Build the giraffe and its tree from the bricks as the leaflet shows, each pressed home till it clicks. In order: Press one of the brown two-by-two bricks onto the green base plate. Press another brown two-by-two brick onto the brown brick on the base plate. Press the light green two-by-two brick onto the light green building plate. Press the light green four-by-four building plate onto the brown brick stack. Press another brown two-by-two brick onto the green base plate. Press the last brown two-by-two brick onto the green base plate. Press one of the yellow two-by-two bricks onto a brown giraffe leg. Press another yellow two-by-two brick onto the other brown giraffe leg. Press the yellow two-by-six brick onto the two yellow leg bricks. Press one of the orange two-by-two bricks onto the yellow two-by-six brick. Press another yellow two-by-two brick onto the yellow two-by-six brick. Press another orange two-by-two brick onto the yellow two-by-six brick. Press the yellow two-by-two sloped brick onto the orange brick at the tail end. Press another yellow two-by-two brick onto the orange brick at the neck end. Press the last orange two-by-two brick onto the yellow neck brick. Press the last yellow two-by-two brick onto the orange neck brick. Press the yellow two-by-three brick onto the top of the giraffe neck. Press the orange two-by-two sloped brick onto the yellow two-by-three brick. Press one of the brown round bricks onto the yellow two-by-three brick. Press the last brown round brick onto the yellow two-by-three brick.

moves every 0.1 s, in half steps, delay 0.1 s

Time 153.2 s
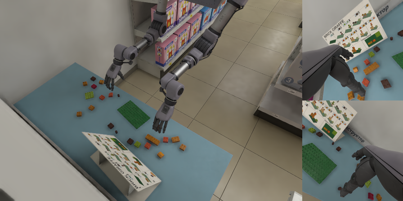C551 R436728470500600500440500420096t515488623i526605624m505606625r484606622l460602603e508673546 L508728394500600500560500580096t515512623i526395624m505394625r484394622l460398603e570663477

hold
R498490499 L498496499
R496476495 L498490499
R491460488 L495482496
R490448487 L496476495
R488440486 L493472492
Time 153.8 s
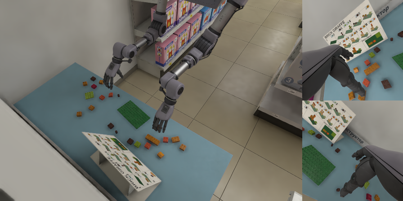C551 R435721469500600500440500420096t515488623i526605624m505606625r484606622l460602603e507672545 L508724393500600500560500580096t515512623i526395624m505394625r484394622l460398603e569663477

R487432485 L493470492
R486432482 L493468492
R489436484 L496470492
R491446485 L496476495
R493454489 L496480495
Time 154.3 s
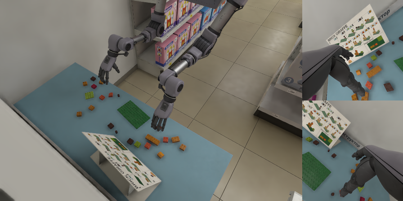C551 R432704465500600500440500420096t515488623i526605624m505606625r484606622l460602603e503670540 L506717392500600500560500580096t515512623i526395624m505394625r484394622l460398603e568662476

R493470492 L498486496
R497486498
hold
hold
hold
B503501504
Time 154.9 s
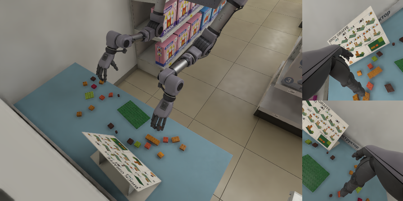C551 R431700464500600500440500420096t515488623i526605624m505606625r484606622l460602603e502669538 L506715391500600500560500580096t515512623i526395624m505394625r484394622l460398603e568661476

B509504515
B518508530
B527512545
B535516558
B541519567
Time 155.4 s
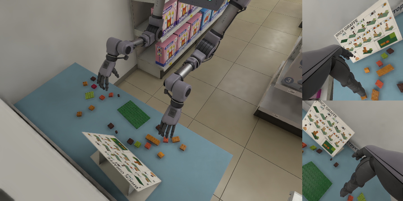C551 R438700438500600500450500414096t515488623i526605624m505606625r484606622l460602603e500669519 L521715374500600500550500586096t515512623i526395624m505394625r484394622l460398603e572661465

B545521575
B545522576
B546522577
B543521573
B539519566
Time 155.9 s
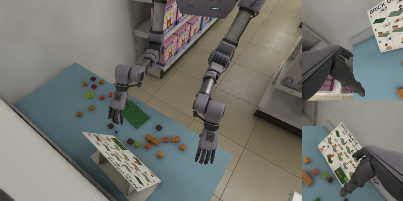C551 R466700380500600500474500403096t515488623i526605624m505606625r484606622l460602603e504669475 L563715340500600500526500597096t515512623i526395624m505394625r484394622l460398603e588661442

B534516558
B527512545
B517508529
B508504513
hold
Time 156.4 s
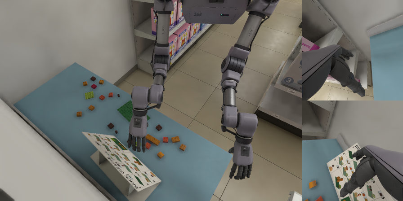C551 R487700353500600500489500401096t515488623i526605624m505606625r484606622l460602603e511669453 L589715328500600500511500599096t515512623i526395624m505394625r484394622l460398603e599661432

hold
hold
hold
hold
hold
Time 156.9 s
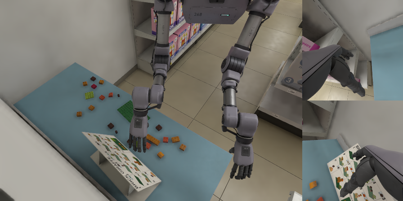C551 R487700354500600500488500401096t515488623i526605624m505606625r484606622l460602603e510669454 L588715329500600500512500599096t515512623i526395624m505394625r484394622l460398603e599661433

R500502500 L500502500
R500510500e500510500 L500510500e500510500
R500524500e500524500 L500522500e500524500
R501538502e500538500 L500538500e500538500
R500548500e500544500 L500548500e502544499
R500556500e501546502 L500556500e502546499
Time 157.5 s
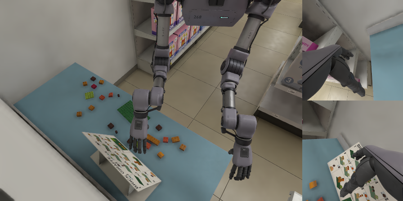C551 R487706354500600500488500401096t515488623i526605624m505606625r484606622l460602603e510676454 L588721329500600500512500599096t515512623i526395624m505394625r484394622l460398603e599668432

R500554500e501546502 L500554500e502546499
R500546500e500544500 L500546500e500544500
R499540498e500542500 L500540500e500544500
R500542500e500544500 L500542500e500544500
R500542500e500544500 L500544500e500544500
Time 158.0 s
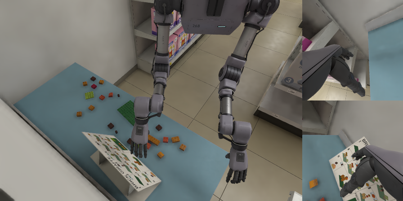C551 R487719354500600500488500401096t515488623i526605624m505606625r484606622l460602603e510687454 L588734328500600500512500599096t515512623i526395624m505394625r484394622l460398603e599679432

R500542500e500544500 L500542500e500544500
R500542500e500544500 L500542500e500544500
R500544500e500544500 L500544500e500544500
R500542500e500542500 L500542500e500542500
R500542500e500544500 L500542500e500544500
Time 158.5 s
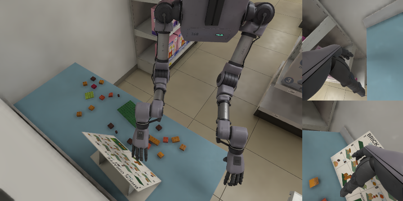C551 R487730354500600500488500401096t515488623i526605624m505606625r484606622l460602603e510699454 L588745329500600500512500599096t515512623i526395624m505394625r484394622l460398603e599690432

R500536500e499544498 L500536500e498544501
R500526500e499538498 L500526500e498538501
hold
L500502500
hold
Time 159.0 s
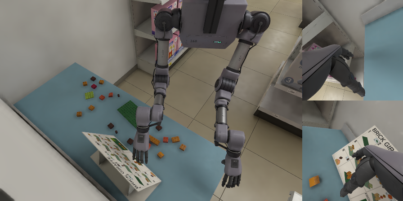C551 R487737354500600500488500401096t515488623i526605624m505606625r484606622l460602603e510706453 L588751329500600500512500599096t515512623i526395624m505394625r484394622l460398603e599698432

hold
hold
hold
Rr500499500
Rr502480500l502492504
Rr504448487l508464505
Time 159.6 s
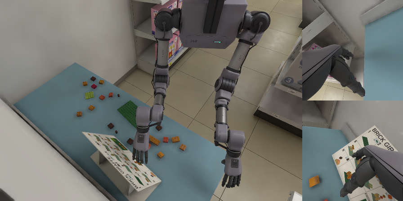C551 R487737354500600500488500401096t515488623i526605624m505606625r484601622l461601604e510706453 L588752329500600500512500599096t515512623i526395624m505394625r484394622l460398603e599697433

Rr505438457l512440485
Rr503458448l510447458
Rr501485462l505473455
Rr500499483l501495473
Rl500501490
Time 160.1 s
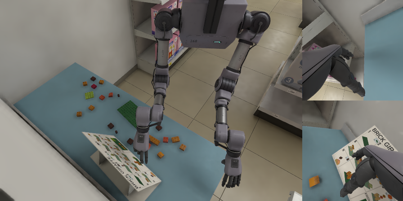C551 R487737354500600500488500401096t515488623i526605624m505606625r489540569l473537564e510706453 L588752329500600500512500599096t515512623i526395624m505394625r484394622l460398603e599697433

R499500503t500501501i500499501m500498500r500500497l500501495
R486504514500504500500t500505501i500495501m500495500
R469508530500508500500t500508501i499492501m500492500r500500499
R446514552500514500500t500510501i499491500m500490500
R429518570498520501500t500510501i500494499m500489500
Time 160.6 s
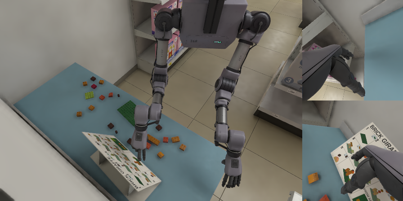C551 R481738359500600500483500401086t515496624i525595627m505598625r489540566l473538559e506707459 L588752329500600500512500599096t515512623i526395624m505394625r484394622l460398603e599697433

R416520581498524501500t500511500m500489500
R412520585498526501500t500511500i500496499m500489500
R413520585500524500500t500511500i499493500m500490500
R410522586500524500500t500504500i499491500m500495500
R412522585500524500500t500503500i500496500m500496500
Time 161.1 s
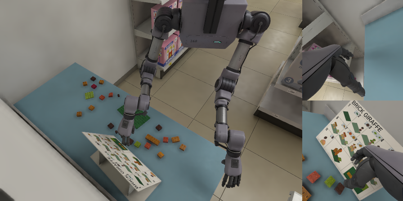C551 R459743381500600499462499407058t515511625i524585626m505583625r489540566l473538559e486706483 L588752329500600500512500599096t515512623i526395624m505394625r484394622l460398603e599697433

R412522585498526501500t500502500i500497500
R412520585498526501500i500500499
R413520585501524502500t500512499i500494499m500494499r500501498l500500499
R415520582501524502500t500501500i500499500m500501500r500501500l500499500
R419520578498522501500t500498500i500499500m500501500r500500501
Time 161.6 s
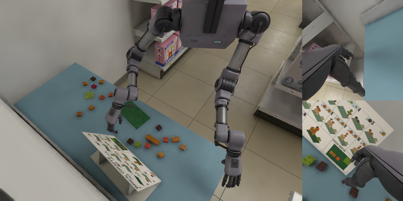C551 R436748402498600498443498418046t515518624i523580625m505578625r489541565l473538559e464692504 L588752329500600500512500599096t515512623i526395624m505394625r484394622l460398603e599697433

R430524567498520501500l500500501
R444530553500516500500m500501500
R466542533500510500500
R479554522500506500500
R489556511500504500500
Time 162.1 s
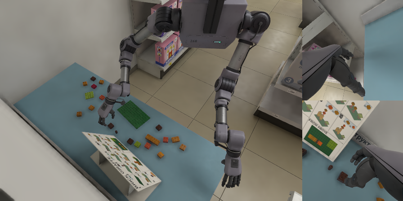C551 R423758415498600498433497425053t515513625i524581625m505581625r489540566l473538560e459685510 L588752329500600500512500599096t515512623i526395624m505394625r484394622l460398603e599697433

R497550503
R500530500
hold
hold
hold
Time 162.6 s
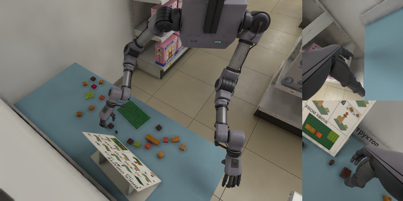C551 R423764415498600498433497426053t515513625i524581625m505581625r489540566l473538560e464690508 L588752329500600500512500599096t515512623i526395624m505394625r484394622l460398603e599697433

hold
hold
R500500500
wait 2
R500516500t500504500i500496500m500497500
R500532500t500507500i499493500m500493500
R502540499t500510500i499490500m500490500
R502536499t500511500i499489500m500489500
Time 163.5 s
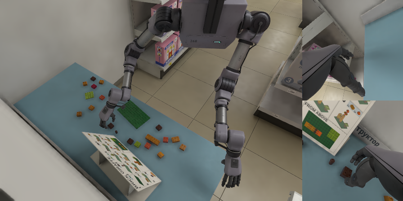C551 R423768415498600498433497426044t515517625i523576625m505576625r489540566l473538560e467693506 L588752329500600500512500599096t515512623i526395624m505394625r484394622l460398603e599697433

R500524500t500511500i499489500m500489500
Rt500504499i500498500m500498499r500500499
Rt501518495i499493498m500493497r500500497l500500498
Rt503534487i499486495m500486494
Rt505541481i498480493m500481492r500500497l500500497
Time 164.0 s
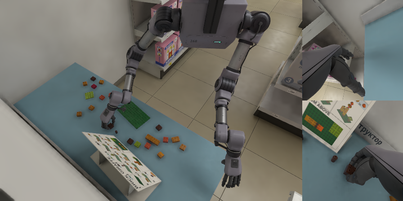C551 R423772415498600498433497426027t515526624i522568625m505568625r489540565l473538559e469695505 L588752329500600500512500599096t515512623i526395624m505394625r484394622l460398603e599697433

Rr500500497
Rt506540481i498477492m500478491r500500497l500500498
Rr500500497l500500498
Rt505539482i498478492m500479491r500500497l500500498
Rt505536484i498480493m500481492l500500498
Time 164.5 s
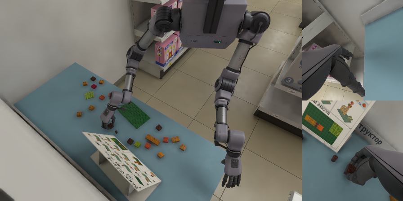C551 R423772415498600498433497426025t515527624i522567625m505567625r489540560l473538555e469695505 L588752329500600500512500599096t515512623i526395624m505394625r484394622l460398603e599697433

Rt505534486i498481494m500482493r500501497l500501498
Rt504532487i499482494m500483493l500501498
Rt504531488i499483495m500484494l500501498
Rt504530488r500501499l500501498
Rt504529489i499484495r500502499
Rm500485494l500501499
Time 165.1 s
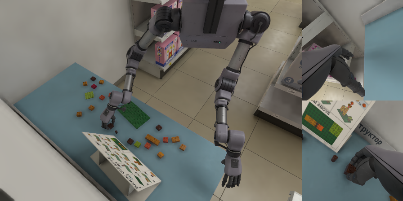C551 R423772415498600498433497426026t515527624i522567625m505568625r488542556l472539551e469695505 L588752329500600500512500599096t515512623i526395624m505394625r484394622l460398603e599697433

R500492500t504528490
R500474500
R501462504
R504460511
R512470525500502500500
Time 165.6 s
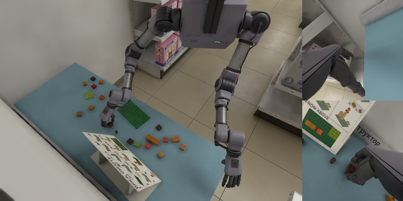C551 R423766416498600498433497426026t515527624i522567625m505567625r488543556l472540551e465691509 L588752329500600500512500599096t515512623i526395624m505394625r484394622l460398603e599697433

R521484541500504500500
R533496565500504500500
R543500584500506500500t503529489
R550502596500506500500
R551502600500506500500
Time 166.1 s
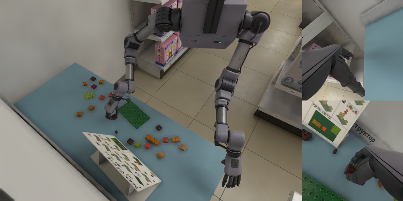C551 R432764433497600498429497429026t515527624i522567625m505567625r488543556l472540551e464681525 L588752329500600500512500599096t515512623i526395624m505394625r484394622l460398603e599697433

R545504590499504498500
R535506570499504498500t503530489i499483495m500484494
R525512546
R514522524502502499500
R507524512
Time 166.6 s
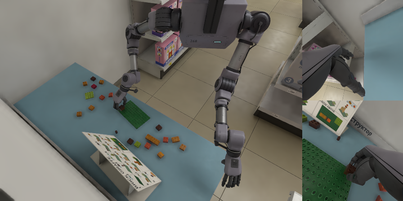C551 R440766449498600498427497431026t515527624i522567625m505567625r488543556l472540551e468675536 L588752329500600500512500599096t515512623i526395624m505394625r484394622l460398603e599697433

hold
hold
Rt504529489i499485495m500486494
hold
hold
hold
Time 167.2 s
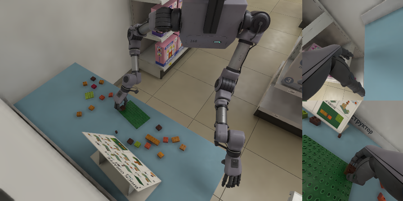C551 R441768450498600498427497431026t515527624i522567625m505567625r488543556l472540551e469676535 L588752329500600500512500599096t515512623i526395624m505394625r484394622l460398603e599697433

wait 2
R500504500497498499500
R500506500
R500508500
R500508500500498500500
R500508500
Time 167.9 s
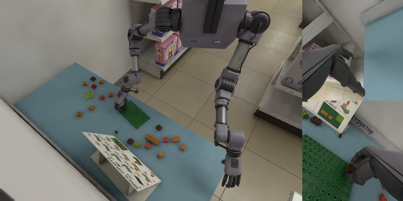C551 R441769450498600497428497430026t515527624i522567625m505567625r488543556l472540551e470677535 L588752329500600500512500599096t515512623i526395624m505394625r484394622l460398603e599697433

R500506500
R502506499
R503508501t503531489i499484495m500485495
hold
R501508502t503532488i499483495 L502500499
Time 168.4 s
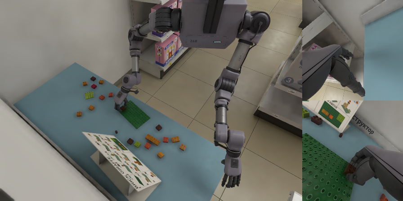C551 R441770450498600497429497430026t515526624i522567625m505567625r488543556l472540551e471678535 L588752329500600500512500599096t515512623i526395624m505394625r484394622l460398603e599697433

hold
hold
R503512501t503530489i499484495
R503516501
R503518503
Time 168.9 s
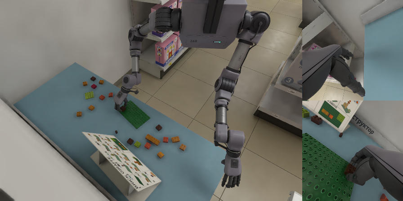C551 R441771450498600497428497430026t515526624i522567625m505567625r488543556l472540551e471679535 L588752329500600500512500599096t515512623i526395624m505394625r484394622l460398603e599697432

R503518503
hold
Rt503531488m500485494
Rt503532488
Rt504533487
R503516503t503526491i499487496m500488495
R501508502t501509498i500496499m500496499
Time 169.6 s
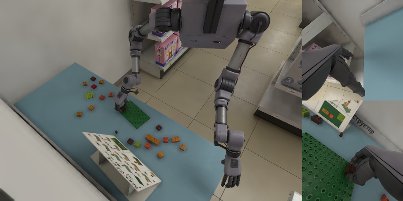C551 R441771450498600497429497430026t515526624i522567625m505567625r488543556l472540551e471679535 L588752329500600500512500599096t515512623i526395624m505394625r484394622l460398603e599697432

R501498502t500499500i500501500m500500501
R500498500m500501500
Rt500499500i500501500
R500500500m500501500
R500496500t500498500i500503500m500503500
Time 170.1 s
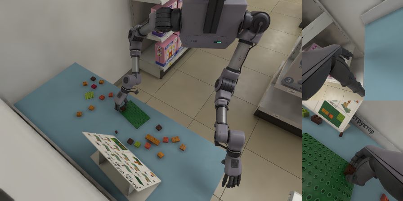C551 R441771450498600497428497430031t515523624i522569625m505568625r488543556l472540551e471678535 L588752329500600500512500599096t515512623i526395624m505394625r484394622l460398603e599698432

R500482500t500494500i501506500m500507500r500499503l500499502
R500466500t500490500i501509500m500510500r500499505l500499504
R505462496500496500500t500491500i501510500m500510500r500499505l500499504
R512468493500492500500i501506500m500506500r500499505l500499505
R528482484500482500500r500499505l500499504
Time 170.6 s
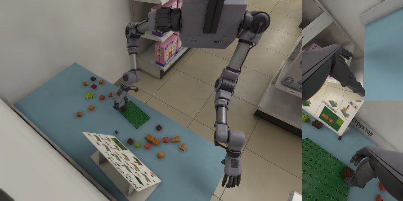C551 R442764449498600497430497428052t515513624i523580625m505580625r488542561l473538556e465672536 L588752329500600500512500599096t515512623i526395624m505394625r484394622l460398603e599697432

R542492475500472500500r500499504l500499504
R559500463500460500500r500499503
R573500456500450500500
R579500451500444500500
R583500449500442500500
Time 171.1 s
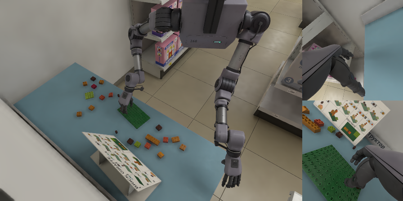C551 R457763440499600497461497408053t515512624i524580625m505581625r489540566l473538559e473679536 L588752329500600500512500599096t515512623i526395624m505394625r484394622l460398603e599697432

R581502450500444500500
R581502450500442500500
R581502450500442500500
R581500450500442500500
R583500449500440500500
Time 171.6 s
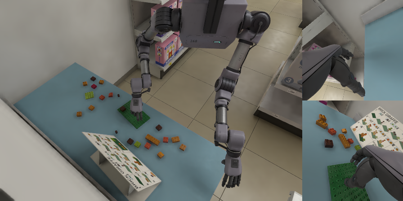C551 R478763427500600497510497401053t515512624i524580625m505581625r489540566l473538560e485692529 L588752329500600500512500599096t515512623i526395624m505394625r484394622l460398603e599697433

R581502450502442499500
R581502450501442497500
R581502450501442497500
R570500459502450499500
R559502465502458499500
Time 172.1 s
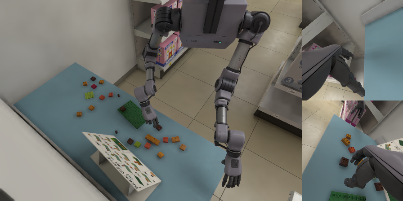C551 R499763414502600497556496417053t515512624i524580625m505581625r489540566l473538560e496704513 L588752329500600500512500599096t515512623i526395624m505394625r484394622l460398603e599697433

R540508477502470499500
R523512487500482500500
R509510494500492500500
R504504499
hold
